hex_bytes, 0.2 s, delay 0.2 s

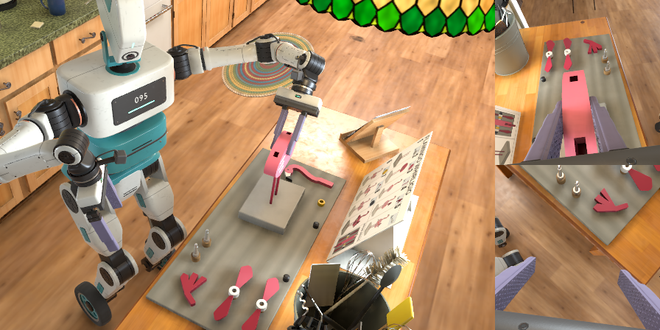R -245 949 825, 26 97 4, 13 0 -99, 128. L 176 895 1098, -28 70 -65, -92 1 40, 36. Base. Camera 1148, 6 66 75, 100 -9 0

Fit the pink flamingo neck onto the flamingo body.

8008008008008008000008008008008008008008C4800800800
